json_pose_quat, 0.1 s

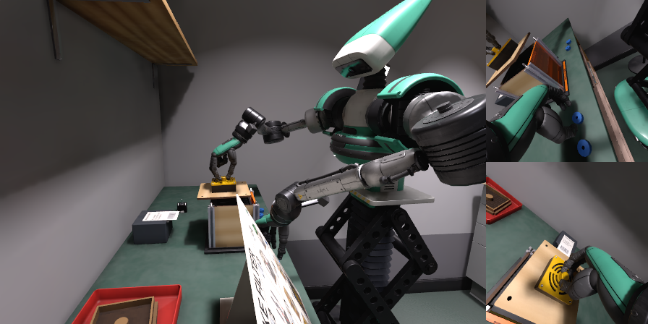R 475 -68 220, -1 -1 -100, 100 0 -1, 12, tips 15 34 124, 23 61 125, 6 61 125, -11 43 56, -22 41 51. L 333 130 55, 0 0 -100, -26 96 0, 37, tips 15 -21 124, 24 -73 125, 6 -73 125, -10 -40 66, -21 -39 60. Base. Camera 479 788 450, -8 -98 -21, -100 8 0
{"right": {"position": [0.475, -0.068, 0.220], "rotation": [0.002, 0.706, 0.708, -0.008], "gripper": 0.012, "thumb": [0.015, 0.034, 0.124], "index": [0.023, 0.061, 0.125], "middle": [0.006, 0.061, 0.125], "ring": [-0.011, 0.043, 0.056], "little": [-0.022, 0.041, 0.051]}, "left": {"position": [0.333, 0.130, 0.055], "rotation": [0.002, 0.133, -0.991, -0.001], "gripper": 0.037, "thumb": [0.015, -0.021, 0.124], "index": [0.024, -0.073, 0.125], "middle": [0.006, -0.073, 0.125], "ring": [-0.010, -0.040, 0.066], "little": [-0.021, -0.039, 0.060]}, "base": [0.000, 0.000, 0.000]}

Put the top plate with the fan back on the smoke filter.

{"right": {"position": [0.465, -0.060, 0.223], "rotation": [0.005, 0.706, 0.708, -0.012], "gripper": 0.000, "thumb": [0.016, 0.052, 0.117], "index": [0.022, 0.053, 0.123], "middle": [0.006, 0.050, 0.120], "ring": [-0.011, 0.044, 0.055], "little": [-0.021, 0.041, 0.051]}, "left": {"position": [0.332, 0.130, 0.055], "gripper": 0.038, "thumb": [0.015, -0.020, 0.124]}}
